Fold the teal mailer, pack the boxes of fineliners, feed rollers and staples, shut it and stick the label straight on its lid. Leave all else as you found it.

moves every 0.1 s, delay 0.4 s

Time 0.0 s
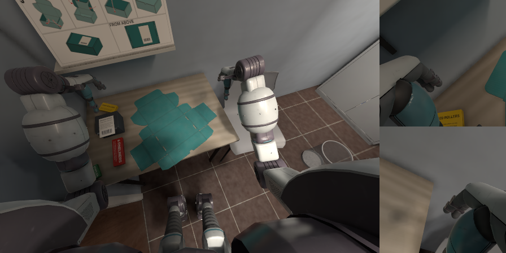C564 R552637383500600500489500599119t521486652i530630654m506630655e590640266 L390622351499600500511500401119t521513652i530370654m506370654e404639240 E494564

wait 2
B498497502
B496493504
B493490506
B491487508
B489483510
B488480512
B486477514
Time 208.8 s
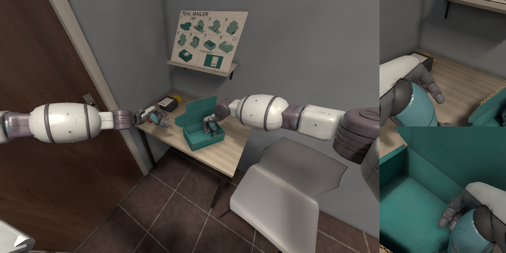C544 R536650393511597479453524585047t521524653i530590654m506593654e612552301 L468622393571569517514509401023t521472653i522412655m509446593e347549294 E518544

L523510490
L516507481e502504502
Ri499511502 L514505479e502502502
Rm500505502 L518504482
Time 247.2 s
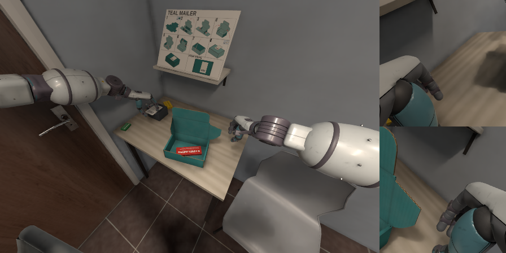C544 R558618359487597518507483598026t521535653i530581655m506581654e653556249 L440624413522597495414517452037t522481653i521403655m509445593e358534309 E518544

hold
hold
hold
hold
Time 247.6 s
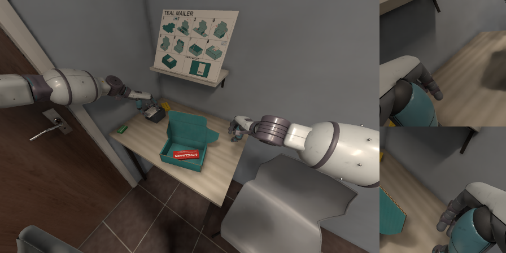C544 R558618359487597518507483598026t521535653i530581655m506581654e655556252 L440623413522598496414517452037t522481653i521403655m509445593e360534311 E518544

hold
hold
hold
hold
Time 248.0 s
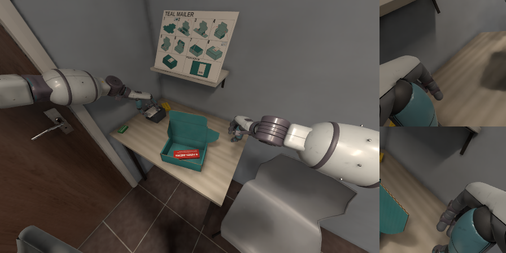C544 R558618359487597518507483598026t521535653i530581655m506581654e654556252 L440623413522597496414517452037t522481653i521403655m509445593e360534311 E518544

L508500521505500504500t500503500i500497500
L514500541511500508500t500506500i500494500
L520499553514500510500t500509500i500491500
L518501553514499511500
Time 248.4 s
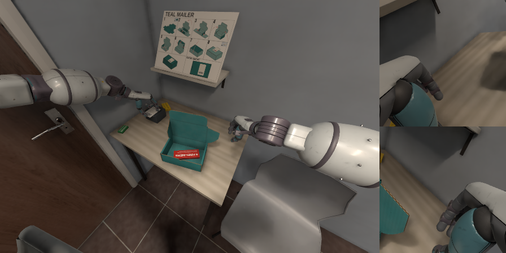C544 R558617360487597518507483598026t521535653i530581655m506581654e655556252 L440623414522597496414518452037t522481653i521403655m509445593e360534312 E518544

L518501553514499511500
L516503553515500511500
L513510552515500512500
L508518551515499513500
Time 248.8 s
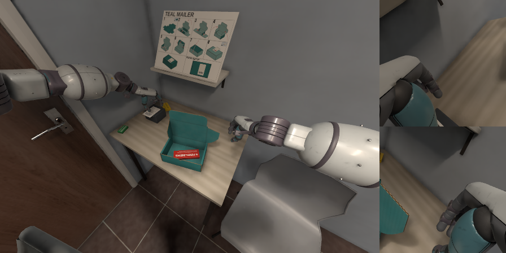C544 R558618359487597518507483598026t521535653i530581655m506581654e655556252 L445623430512599510412515454047t522488653i521395655m509445593e368533319 E518544

L504525549515499514500
L501530547514499514500
L500533543513499513500
L500534537512499511500
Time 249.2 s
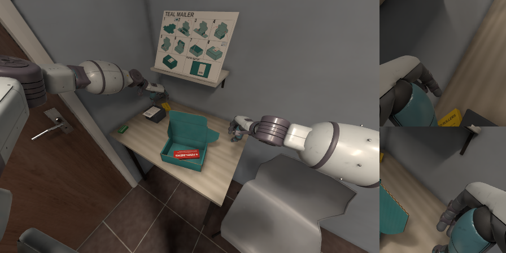C544 R558618359487597518507483598026t521535653i530581655m506581654e655556252 L450626452497596528410510457051t522491653i521393655m509445593e383534331 E518544

L500533524509499508500
L499530511
L499519502
hold
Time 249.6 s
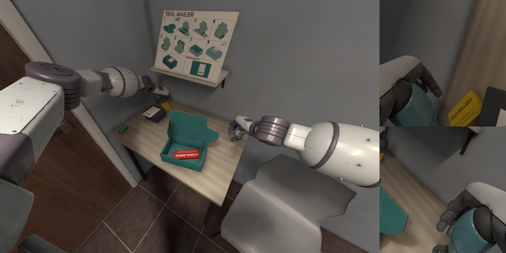C544 R558618359487597518507483598026t521535653i530581655m506581654e655556252 L450638471481588544410502457051t522491653i521393655m509445593e400542340 E518544

hold
hold
L500501500
hold
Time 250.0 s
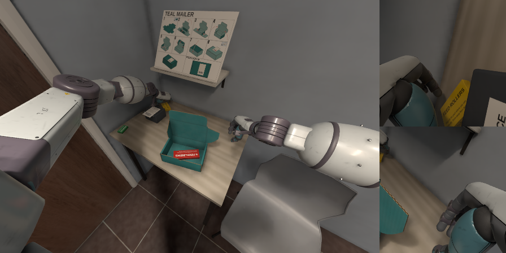C544 R558618359487597518507483598026t521535653i530581655m506581654e655556252 L450648475476584549410500457051t522491653i521393655m509445593e409551342 E518544

L499501501
hold
hold
L500500500
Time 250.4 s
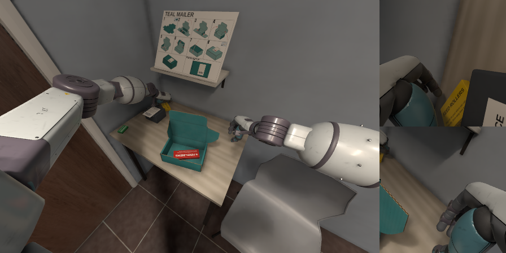C544 R558618359487597518507483598026t521535653i530581655m506581654e655556252 L450648475476584549410500457051t522491653i521393655m509445593e408551342 E518544

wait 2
L502500494
L504500489
L503499490
hold
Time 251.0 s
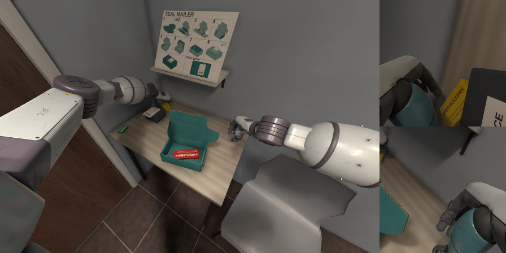C544 R558618359487597518507483598026t521535653i530581655m506581654e655556252 L450648475476584549410500457051t522491653i521393655m509445593e409552342 E518544

hold
hold
L501501500
L501502500
